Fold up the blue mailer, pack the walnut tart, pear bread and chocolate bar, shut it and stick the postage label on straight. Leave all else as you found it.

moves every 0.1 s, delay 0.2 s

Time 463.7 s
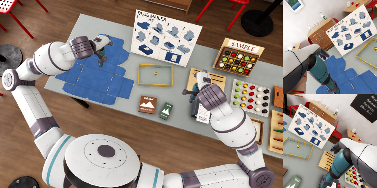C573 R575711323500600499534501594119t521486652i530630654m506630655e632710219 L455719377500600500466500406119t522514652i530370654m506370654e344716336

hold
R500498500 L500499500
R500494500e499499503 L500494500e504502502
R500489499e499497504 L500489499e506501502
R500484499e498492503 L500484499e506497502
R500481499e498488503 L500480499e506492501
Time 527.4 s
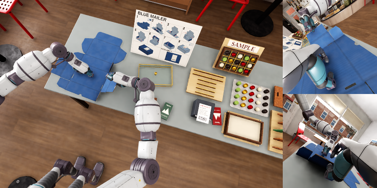C573 R463760352446580527429440537016t524532633i526583635m509554592e507732220 L410782373503600500407503538025t524473633i525410635m508445593e304720313

R500501502t499500500i500501500m500500501
Lt500503501
Rt500497501
hold
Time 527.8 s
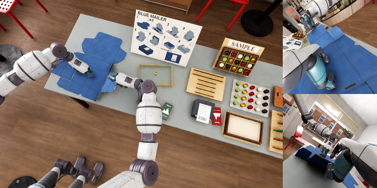C573 R463760352446579528430439536014t524534633i526583634m509554593e506732220 L410782373503600500407503538025t524473633i525410635m508445593e304720313

Lt500503502
Rt500501500i500499500
Rt500505500i500496500
hold
Ri500496501 Lt500504502
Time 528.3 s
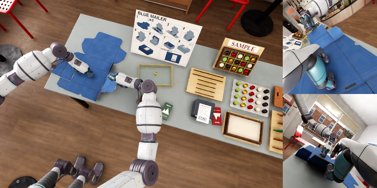C573 R463760352446579528430439536014t524534633i526582635m509554593e506732220 L410782373503600499407503538025t524473633i525410635m508445593e304720313

Ri501496501 Li498493504
Rt500501500i501496500
Rt500501500i501495500
Rt500502500i500495500
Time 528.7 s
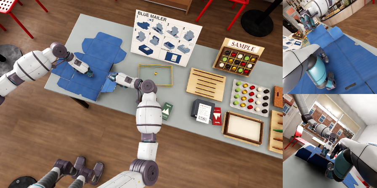C573 R463760352446579528430439536007t524538633i527576635m509554593e506732220 L410782373503600500407503538025t524474633i525410635m508445593e304720313

Rt500503500i500495500 Li498492503
Rt500504500i500495500
Rt500504500i501495500
Rt500504500i501495500
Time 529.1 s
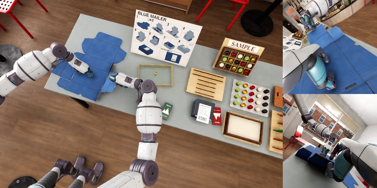C573 R463760352446579528430439536002t524540633i527571635m509554593e506732220 L410782373503600499407503538025t524474633i525410635m508445593e304720313

Rt500504500i501495500
Rt500504500i500497500
Rt500499500i500499500
Rt501504497i501495497m500500498 Li498492503
Rt501510494i502490493m500499496 Lt500504501
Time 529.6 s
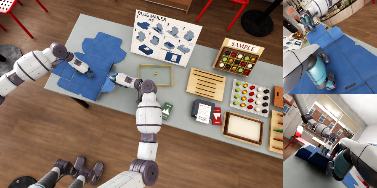C573 R463760352446579528430439536000t524544634i528566636m509554593e506732220 L410782373503600500407503538025t524474633i525410635m508445593e304720313

Rt502515492i503487491 Li498491503
Rm500500496
Rt502514494i503486492m500500496
Rm500500496 Lt500501500i500500501
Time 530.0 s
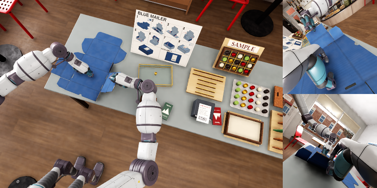C573 R463760352445579528430439536000t524546632i528565635m509554588e506733220 L410782373503600499407503538026t524474633i525410635m508445593e304720313

R501501501498500498500m500500496 Lt500498500i500504500m500500496
R497500503494500490500i503486491m500500496e513483506 Lt500497499i500505499
R493498504490500480500 Lt500496500m501500496
R491498504487500474500m500500496 Li500503500m501500496
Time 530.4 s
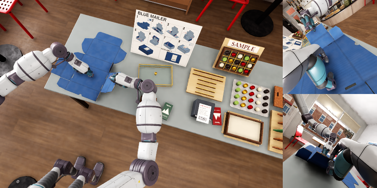C573 R462760352453585524425447539000t524547633i528565636m509554583e508730220 L410783373502600500407502538023t524473632i525412634m508445589e304721313

R491501504487500474500 Li500500501m500500496
R491505505487500475500 Lt500500501i500499501m500500496
R491508505488500477500m500502498
R490510505490500480500 Li500498502m500500501
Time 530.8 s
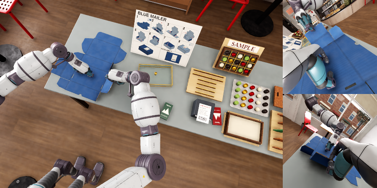C573 R460760353482598509413480545000t524546633i528565636m509554580e514718230 L410783373502600500407502537022t524471631i525413633m509445585e304720313

R490513505492500483500 Lt500502502m500500503
R489515506493500486500 Lm500500504
R489515506494500488500 Li499498502
R493510504497500493500 Lm500500503
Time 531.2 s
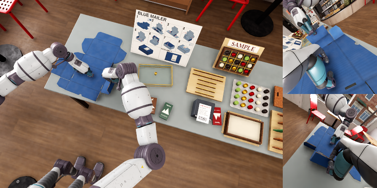C573 R457764354506600496411507546000t524546632i528564636m509556579e512713240 L410783373502600500407502537022t524472632i526413633m509445587e304720313

R496505503
hold
Lm500500501
Lm500500501
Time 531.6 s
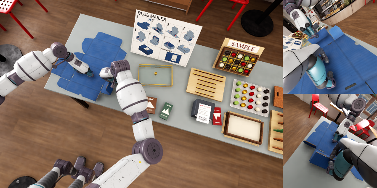C573 R456767355513599493412515546000t524546632i528565636m509556579e510712244 L410783373502600500407502538022t524472632i525413633m509445590e304720313

L500506498
R497502503 L498504499m500500501
R489502506500499501500 L490504501499499500500
R480501509500498501500 L480504504500498500500
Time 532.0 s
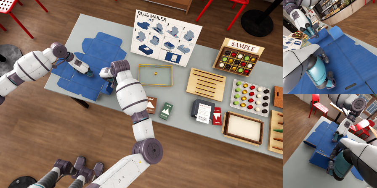C573 R456767355513599493412515546000t524546632i528565636m509556579e510712244 L410783373502600500407502538022t524472632i525413634m509445591e304720313

R474501511500497501500 L474504506500497500500
R472501512500496501500 L473504506i500498501
R473502511e486500518 L474504506500498500500
R474503511500497501500 L475505507500497500500
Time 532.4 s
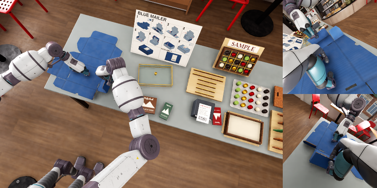C573 R447766359513599493411515543000t524546633i528564635m509556579e505713250 L401783375502600500406502535023t524472633i525412634m509445591e297720311

R475502511500497501500 L475505506
R474502511500497501500 L474505506499498500500
R473502512500497501500 L474505506499497500500e484496496
R475502511500497501500 L475505506
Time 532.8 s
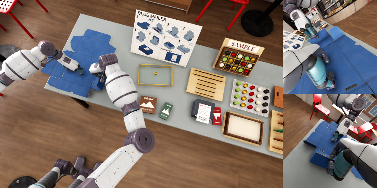C573 R436767364514599494410515540000t524546633i528564635m509556579e499713256 L389783379502600499405503531024t524472633i525411634m509445591e290719310

R483502507 L484504503
hold
hold
R499501500
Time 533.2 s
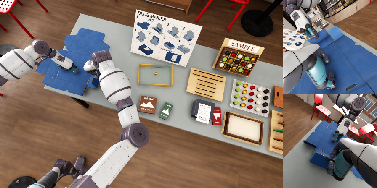C573 R431767366514599494409515538000t524546633i528564635m509556579e495713261 L384783380502600499405503530024t524473633i525411634m509445591e286718309

hold
hold
R493504502499498498500 L501506499
R488506504498498496500
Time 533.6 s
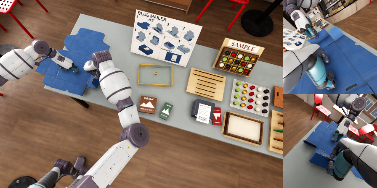C573 R431767366514599494409515538000t524546633i528564635m509556579e495713260 L384783380502600499405502530024t524473633i525411634m509445591e286718309

R486507505497498494500 L501508499
R488507504497499495500
R492505503498499497500
L501508499
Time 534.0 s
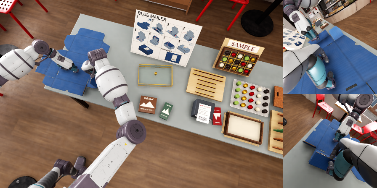C573 R427769367522597491410524536000t524545633i528565636m509556579e490712266 L384783380502600500405502530024t524473633i525411634m509445591e286718309

hold
Ri503485489
hold
Rt502511495i502489492
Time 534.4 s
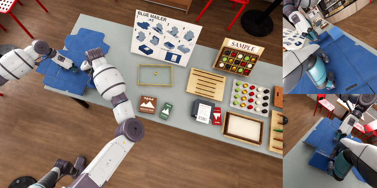C573 R427769367524597490410526536000t524545633i528565636m509556579e489711266 L384783380502600499405502530024t524473632i525411634m509445591e286718309

R495503502501500503500t500504499i500496498
R493504502501500505500t500499500i499500500
R491506502502499508500i497500500
R490506504503499510500t500499500i499500499
R490507504504500511500i500500499
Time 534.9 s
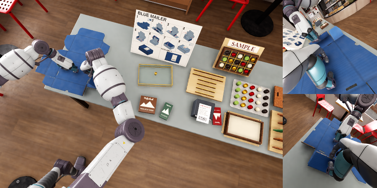C573 R425770368520598491410522537000t524543633i528566638m509556579e489713265 L384783380502600499405502530024t524473632i525411634m509445591e286718309

R491507504504500512500t500498500i500501498
R491507504504500512500t501494501i500506497m500499504
R490507504504500513500t501490502i499511494m500498508
R491507504505500513500t501488502i499514494m500498509
